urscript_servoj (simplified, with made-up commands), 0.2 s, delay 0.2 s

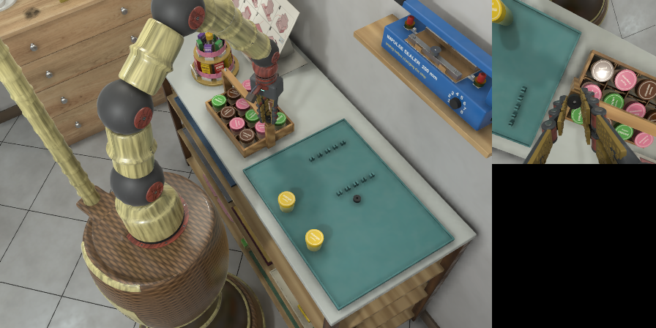R joints 2 12 37 97 0 34 -5, 542 -15 981, 0 0 -100, -6 100 0, 22. Torso joints 312. Base. Camera -272 -652 2199, 42 40 -82, 60 -80 -8
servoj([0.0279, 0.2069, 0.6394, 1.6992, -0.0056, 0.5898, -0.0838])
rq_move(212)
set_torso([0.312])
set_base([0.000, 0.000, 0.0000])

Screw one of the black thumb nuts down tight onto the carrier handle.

servoj([0.0279, 0.2045, 0.6411, 1.6994, -0.0015, 0.5857, 0.8297])
rq_move(254)
